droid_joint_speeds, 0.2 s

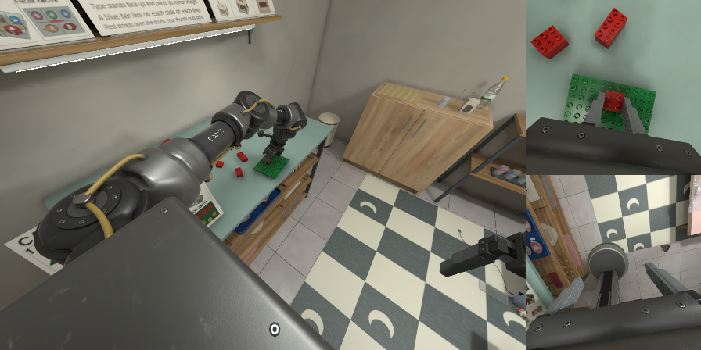R joints 127 31 -87 137 -79 37 -159, 351 -155 353, 0 0 -100, 0 -100 0, 110. L joints 87 22 -125 42 -75 4 32, 634 476 40, -5 37 -93, 99 14 1, 30. Torso joints 742. Base. Head 40 47. Camera 111 75 638, 52 43 -74, 64 -77 1

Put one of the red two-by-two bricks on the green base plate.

[0.00, 0.00, 0.00, 0.00, 0.00, 0.00, -0.01, 0.00, -0.09, -0.09, -0.05, -0.27, 0.03, 0.14, -0.11, 1.00, 0.000, 0.000, 0.000, 0.00, 0.00, 0.00]
